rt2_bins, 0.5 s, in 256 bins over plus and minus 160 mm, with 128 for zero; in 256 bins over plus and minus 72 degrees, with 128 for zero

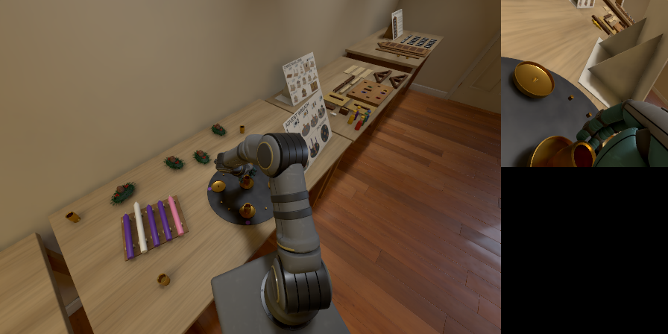R 527 -57 84, 0 1 -100, 34 -94 -1, 41, tips 12 13 104, 18 67 105, 3 65 105. Base. Head -22 48. Camera 13 129 765, 62 -25 -74, -37 -93 0

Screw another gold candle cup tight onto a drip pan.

0 117 162 154 128 128 144 104 129 125 128 127 131 128 128 131 128 128 128 128 128 128
